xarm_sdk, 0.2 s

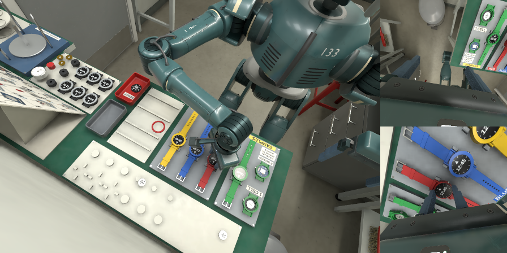R 432 -56 24, 0 -1 -100, -69 -72 1, 40. L 343 232 179, 0 0 -100, 0 -100 0, 110. Base. Camera 676 -68 622, -44 -17 -88, -51 85 9
right.set_servo_cartesian([432.3, -55.9, 24.4, 179.5, -0.5, -43.9])
right.set_gripper_position(308)
left.set_servo_cartesian([342.7, 231.7, 179.0, -180.0, 0.0, 0.0])
left.set_gripper_position(850)
base.move(0.0, 0.0, 0.0)

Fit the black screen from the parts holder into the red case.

right.set_servo_cartesian([433.2, -55.3, 23.4, 179.4, -0.5, -43.9])
right.set_gripper_position(286)
left.set_servo_cartesian([342.9, 231.7, 178.8, -180.0, 0.0, 0.0])
